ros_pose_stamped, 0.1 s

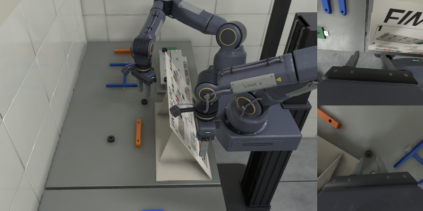R 433 -90 921, 0 0 -100, 65 -76 0, 37. L 252 327 1043, 0 0 -100, 0 -100 0, 65. Base. Camera 405 976 1759, -2 -76 -65, -100 3 0
right_pose: {position: {x: 0.4334, y: -0.0904, z: 0.9210}, orientation: {x: 0.938, y: 0.346, z: -0.002, w: 0.001}}
right_gripper: {position: 0.0373}
left_pose: {position: {x: 0.2522, y: 0.3273, z: 1.0431}, orientation: {x: 1.000, y: 0.000, z: -0.001, w: 0.001}}
left_gripper: {position: 0.0645}
base: {forward: 0.0000, left: 0.0000, turn_left: 0.000}

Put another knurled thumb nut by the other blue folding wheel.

right_pose: {position: {x: 0.4356, y: -0.0829, z: 0.9204}, orientation: {x: 0.927, y: 0.374, z: -0.002, w: 0.001}}
left_pose: {position: {x: 0.2522, y: 0.3273, z: 1.0432}, orientation: {x: 1.000, y: 0.000, z: -0.001, w: 0.001}}
base: {forward: 0.0000, left: -0.0001, turn_left: 0.000}
